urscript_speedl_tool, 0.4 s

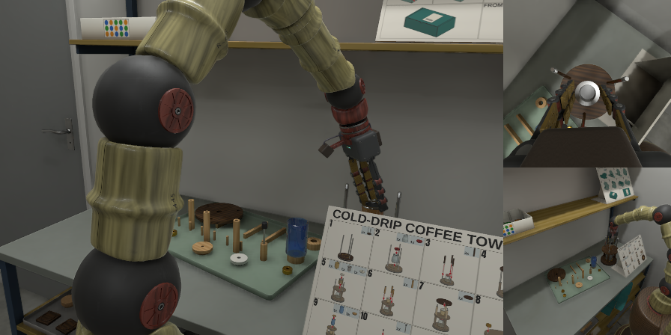R 304 335 899, 36 93 9, 24 0 -97, 54. Base. Camera 1397, 1 28 96, 100 -2 0

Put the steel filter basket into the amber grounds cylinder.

speedl(in_tool([0.000, 0.000, 0.000, 0.00, 0.00, 0.00]), a=5)
rq_move(124)
set_base([0.000, 0.000, 0.000])
